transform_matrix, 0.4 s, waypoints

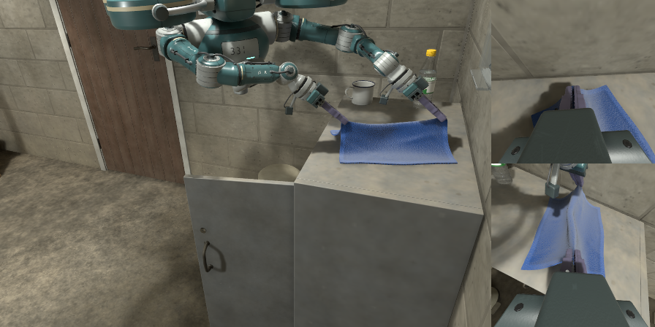R 379 230 994, 38 66 -65, 90 -42 10, 4. L 505 488 994, 58 50 -65, 70 -71 7, 4. Camera 1237 -397 1435, -82 29 -49, 36 93 -7
right matrix: 0.201 0.903 0.381 0.379 0.622 -0.418 0.662 0.230 0.757 0.103 -0.645 0.994; gripper: 0.004
left matrix: 0.421 0.702 0.575 0.505 0.497 -0.709 0.501 0.488 0.759 0.075 -0.647 0.994; gripper: 0.004

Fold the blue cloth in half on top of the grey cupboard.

right matrix: 0.026 0.871 0.491 0.436 0.714 -0.359 0.600 0.197 0.699 0.335 -0.631 1.054; gripper: 0.006
left matrix: 0.213 0.783 0.584 0.484 0.667 -0.553 0.499 0.480 0.714 0.283 -0.640 1.054; gripper: 0.006
